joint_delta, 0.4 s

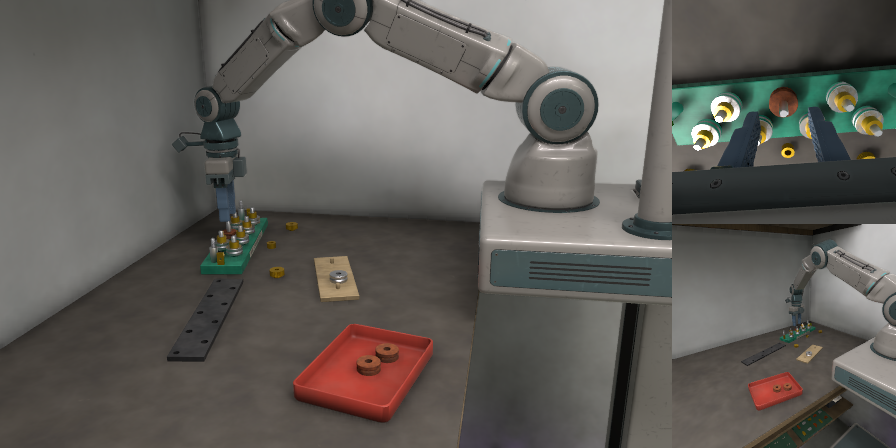R joints -5 58 -21 73 21 53 -29, 686 -76 880, -1 -1 -100, 17 -99 1, 45. Torso joints 561. Base. Camera 169 1090 1252, 23 -92 -31, -97 -23 -3

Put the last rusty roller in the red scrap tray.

R502509503500502490499500 B500500500
